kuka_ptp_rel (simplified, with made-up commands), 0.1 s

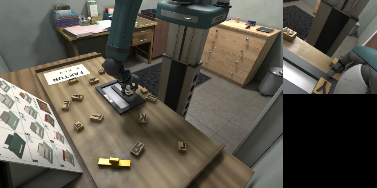R joints -6 75 82 61 -159, 449 15 51, -2 -22 -97, -98 19 -2, 32, tips 15 14 125, 15 79 126, 6 43 68. Torso joints 892. Camera 894 470 534, -60 -51 -62, -67 74 4

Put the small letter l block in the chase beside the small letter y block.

PTP_REL {A1 -1.01, A2 -1.75, A3 1.87, A4 -2.17, A5 3.22}
GRIP(33.4)
